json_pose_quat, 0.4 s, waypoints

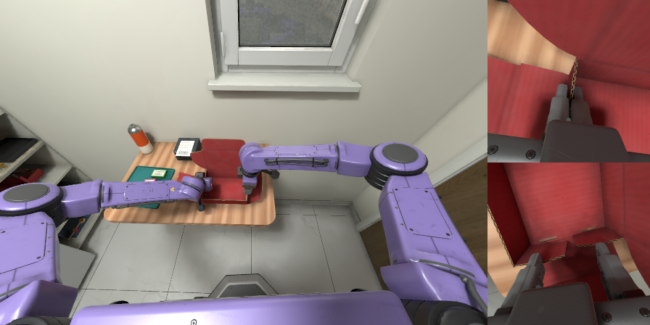R 500 -35 87, 18 4 -98, 98 -8 18, 66. L 557 153 35, 67 -5 -75, -7 -100 0, 6. Base. Camera 124 -3 673, 64 -3 -77, -4 -100 0
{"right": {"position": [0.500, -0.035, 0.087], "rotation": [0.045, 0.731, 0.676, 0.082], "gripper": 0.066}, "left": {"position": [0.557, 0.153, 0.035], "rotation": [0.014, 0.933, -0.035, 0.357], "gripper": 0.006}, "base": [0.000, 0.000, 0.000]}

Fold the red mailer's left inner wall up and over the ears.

{"right": {"position": [0.518, -0.037, 0.065], "rotation": [-0.061, 0.734, 0.674, 0.063], "gripper": 0.067}, "left": {"position": [0.557, 0.152, 0.031], "rotation": [0.014, 0.935, -0.036, 0.352], "gripper": 0.000}}
